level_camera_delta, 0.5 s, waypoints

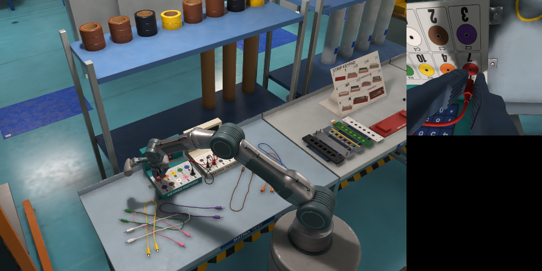R -269 1268 1278, -11 94 32, -97 -3 -22, 11. Base. Camera 1347, -2 63 78, 100 3 0

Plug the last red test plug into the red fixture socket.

R502503498501500499489 B500500500
